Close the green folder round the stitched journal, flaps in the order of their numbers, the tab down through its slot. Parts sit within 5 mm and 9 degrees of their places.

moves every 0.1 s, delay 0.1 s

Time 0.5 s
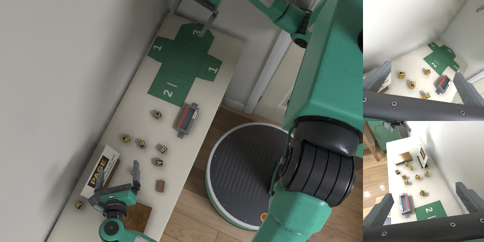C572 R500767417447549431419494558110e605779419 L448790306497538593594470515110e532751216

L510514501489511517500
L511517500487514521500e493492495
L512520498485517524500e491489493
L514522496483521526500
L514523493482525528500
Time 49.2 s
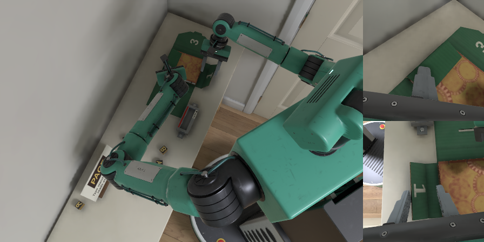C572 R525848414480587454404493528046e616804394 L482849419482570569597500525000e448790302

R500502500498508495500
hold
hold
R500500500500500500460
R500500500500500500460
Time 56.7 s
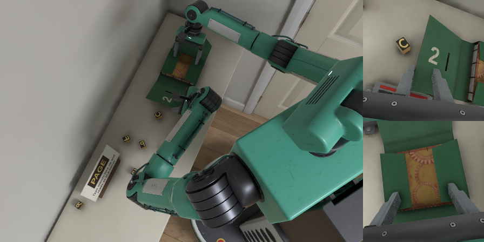C572 R502850429481587454407500538085e587791401 L491841376446581522530493595031e467807288

L513473528503501504500
L513479529502501503500
L513484529501502503500
L513495527498504505500
L512504524495507507500
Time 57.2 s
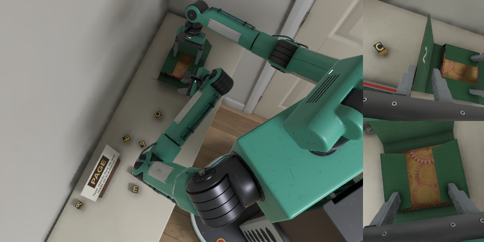C572 R502850429481587454407500538085e587791401 L497830391441577526533494594030e472805305

L507505514496505505500
hold
L500499500
L500499499500500500470
hold
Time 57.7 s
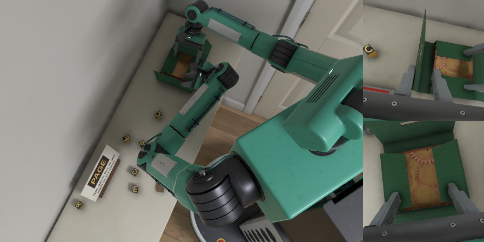C572 R502850429481587454407500538085e587791401 L500831396438574526538500592030e475804313

hold
hold
L500499500
L501493503
L503488507
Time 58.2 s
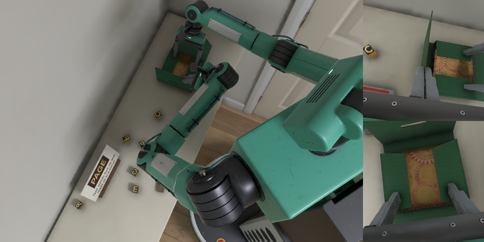C572 R502850429481587454407500538085e587791401 L500831396438574526539500592001e475804313

L505486512
L506487515
L507490517
L507494516
L505497510
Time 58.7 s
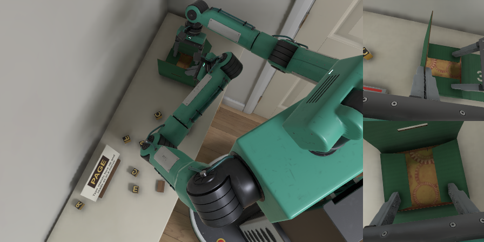C572 R502850429481587454407500538085e587791401 L503825403437574524538502592001e478801320

L503498505502501499500
hold
hold
L501498501502500499540
L501498501502500499540
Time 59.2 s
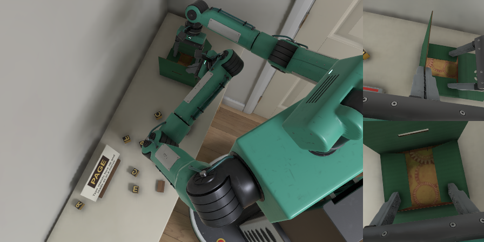C572 R502850429481587454407500538085e587791401 L503825405437574524538502592001e479801322

L501498501502501499540
L500500500501501499524
hold
hold
L503508498501504501500
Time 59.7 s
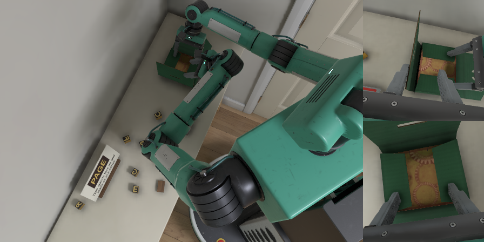C572 R502850429481587454407500538085e587791401 L503825405439574526539500592051e479801322

L508522496501511502500
L512532495501516502500
L513535496501518502500
L513531499501519501500
L510522503500519500500
